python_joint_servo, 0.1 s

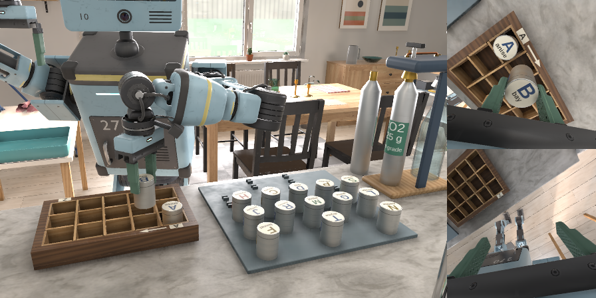R joints 155 42 -81 104 -47 115 -105, 345 -198 390, 0 0 -100, 0 -100 0, 110. L joints 115 31 -78 99 94 -102 -45, 489 127 144, 0 0 -100, 91 -42 0, 46. Torso joints 435. Base. Camera 1223 327 505, -94 -3 -35, -3 100 1
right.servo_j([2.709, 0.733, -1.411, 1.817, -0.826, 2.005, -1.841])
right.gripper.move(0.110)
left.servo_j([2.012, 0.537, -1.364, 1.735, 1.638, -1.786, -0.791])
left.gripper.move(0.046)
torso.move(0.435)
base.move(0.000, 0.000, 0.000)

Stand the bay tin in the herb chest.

left.servo_j([2.006, 0.538, -1.366, 1.738, 1.633, -1.782, -0.792])
left.gripper.move(0.038)
